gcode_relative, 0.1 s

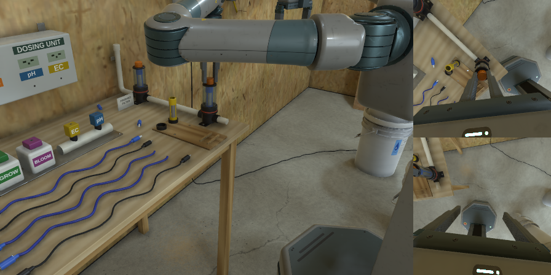R 442 13 1037, 0 0 -100, 0 -100 0, 128. L 537 294 941, 0 0 -100, -36 -93 0, 27. Base. Camera -275 974 1294, 68 -56 -48, -63 -78 1

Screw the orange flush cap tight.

T2 G91 G1 X-0.3 Y0.2 Z0.5 A0.0 B0.1 C0.2 S43.0
